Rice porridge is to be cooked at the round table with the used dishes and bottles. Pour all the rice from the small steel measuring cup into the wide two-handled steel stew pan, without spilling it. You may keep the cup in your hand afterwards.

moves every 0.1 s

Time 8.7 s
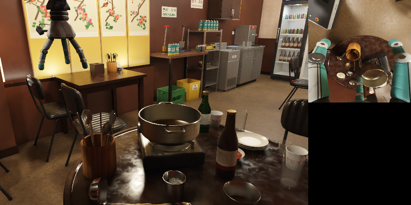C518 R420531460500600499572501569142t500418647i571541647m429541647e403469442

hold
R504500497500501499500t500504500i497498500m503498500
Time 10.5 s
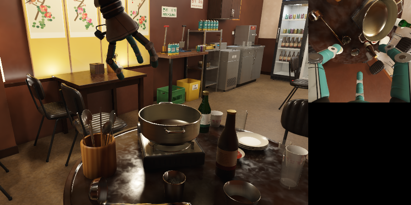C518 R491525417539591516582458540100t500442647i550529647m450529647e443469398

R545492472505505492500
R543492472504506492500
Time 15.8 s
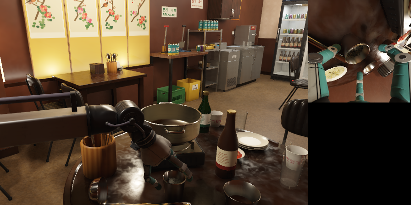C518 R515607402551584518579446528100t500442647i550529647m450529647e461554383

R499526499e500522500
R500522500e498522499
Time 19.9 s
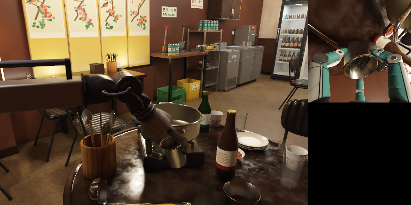C518 R516584402553583519578444528054t500460646i528518645m472517645e460534383

R500492500
hold
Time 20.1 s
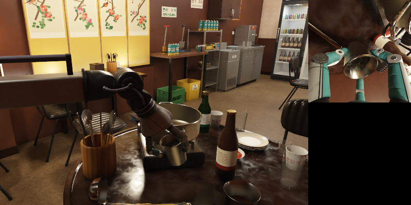C518 R516583402552583519578445528054t500460646i528518645m472517645e460532383

hold
hold
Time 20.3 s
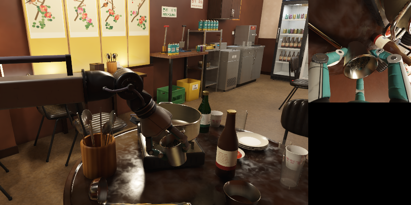C518 R516584402552583519578444528054t500460646i528518645m472517645e460532383

hold
hold
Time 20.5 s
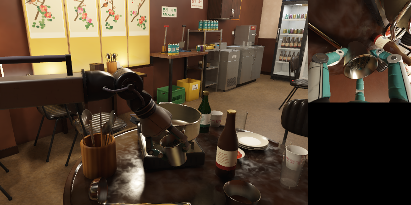C518 R516584402552583519578444528054t500460646i528518645m472517645e460532383

hold
hold
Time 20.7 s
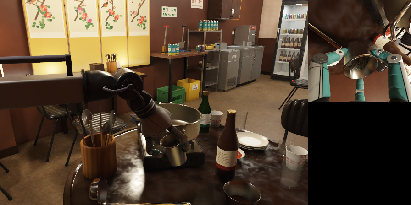C518 R516584402552583519578444528054t500460646i528518645m472517645e460532383

hold
hold
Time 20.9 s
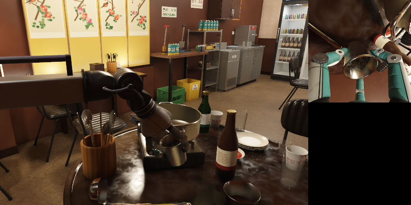C518 R516584402552583519578444528054t500460646i528518645m472517645e460532383

R500495500501500497500
R501491501503500494500
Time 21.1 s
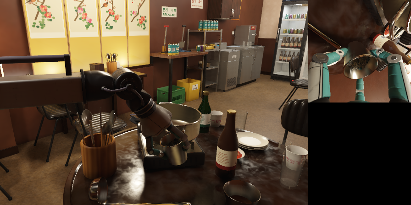C518 R516582403555581520577442527054t500460646i528518645m472517645e460532383

R501485502505501489500
R502479504507501486500
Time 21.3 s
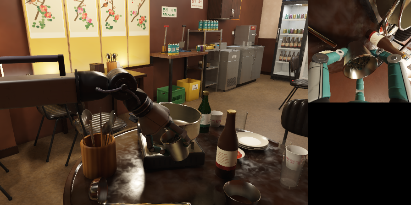C518 R517579403562575522571434524054t500460646i528518645m472517645e457532382

R501474509509501485500
R502472514511502485500
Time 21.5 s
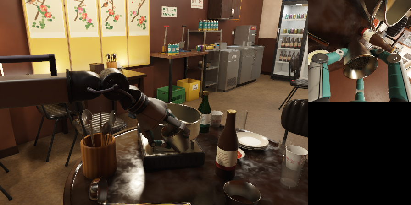C518 R518573406570566527564425518054t500460646i528518645m472517645e452532381

R502472522514502487500
R502474531516502489500
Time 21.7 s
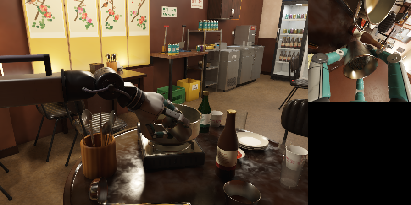C518 R518567411576556533557418509054t500460646i528518645m472517645e449532382

R502480540517502494500
R502487548517502499500
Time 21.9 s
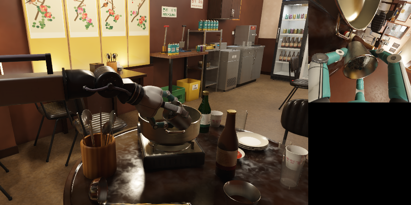C518 R519563421578550538555416497054t500460646i528518645m472517645e448532386

R502493552515502504500
R501497553514501506500
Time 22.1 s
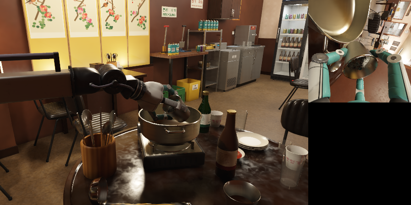C518 R519562433577548542558419487054t500460646i528518645m472517645e449532394

R501499553513501507500
R501500554513501507500
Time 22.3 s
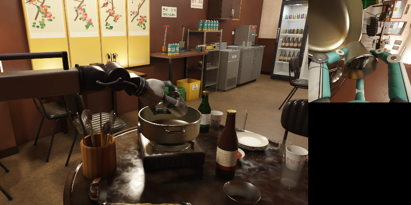C518 R519562444575548546562424479054t500460646i528518645m472517645e451532403

R501499554512501508500
R500499553512501508500
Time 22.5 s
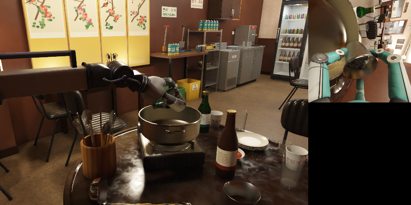C518 R520562456572548550566430472054t500460646i528518645m472517645e453532411

R500499551511500508500
R501499547509500507500
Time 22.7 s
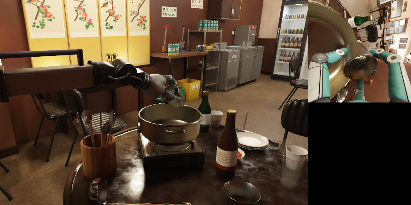C518 R519562467570548553570437466054t500460646i528518645m472517645e455532420

R501499537507500505500
R500498525505500504500
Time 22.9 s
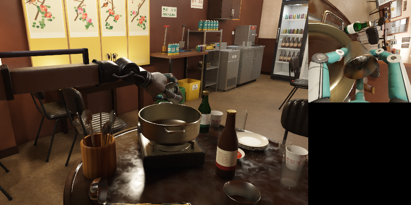C518 R520562475568548555572441463054t500460646i528518645m472517645e457532427

R499498512
hold
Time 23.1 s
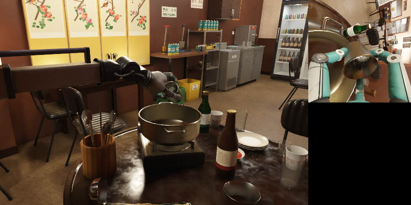C518 R520562477567548556572442463054t500460646i527518645m472517645e457532429

R500500500
hold
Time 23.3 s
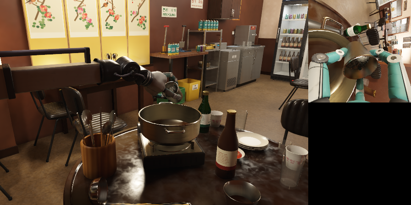C518 R520562477567548556572442463054t500460646i527518645m472517645e457532429

hold
hold
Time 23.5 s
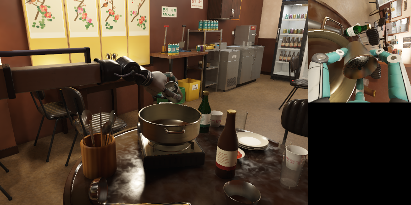C518 R520562477567548556572442463054t500460646i527518645m472517645e457532429

hold
hold
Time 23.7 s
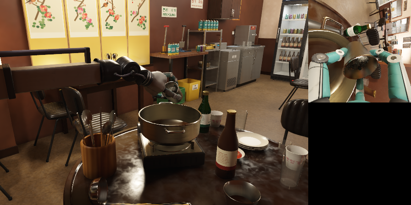C518 R520562477567548556572442463054t500460646i527518645m472517645e457532429

hold
hold
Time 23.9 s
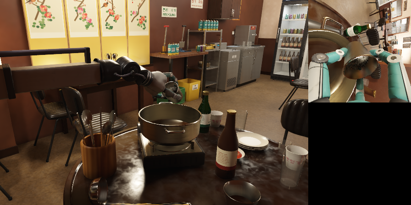C518 R520562477567548556572442463054t500460646i527518645m472517645e457532429

hold
hold
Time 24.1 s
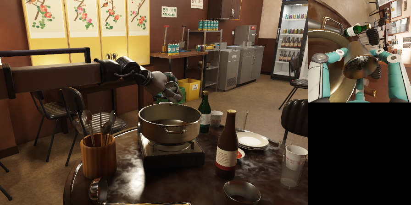C518 R520562477567548556572442463054t500460646i527518645m472517645e457532429

hold
R500499499503501502500
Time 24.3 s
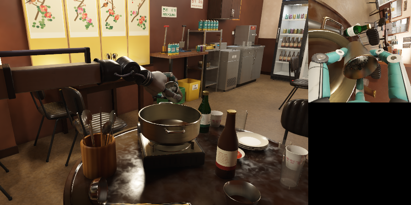C518 R520562477567548556573442462054t500460646i527518645m472517645e457532429

R500499500507501505500
R499500500510501508500
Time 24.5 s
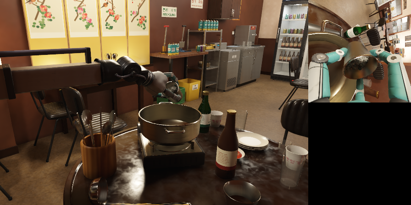C518 R520562477565548558575449458054t500460646i527518645m472517645e458532428

R499500500512501511500
R499500501513501512500
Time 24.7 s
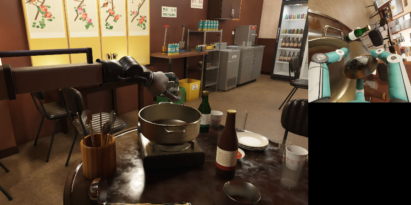C518 R519562477562548562579459453054t500460646i527518645m472517645e459532427

R499500501513502513500
R499500500513502514500
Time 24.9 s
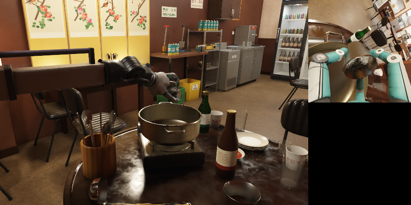C518 R519562478558548566581472449054t500460646i527518645m472517645e461532425

R499500500512501514500
R499500500512501514500
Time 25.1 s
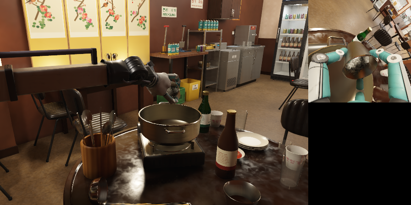C518 R519562478553548570583486446054t500460646i527518645m472517645e464532423

R499499501512502515500
R499499500511502516500
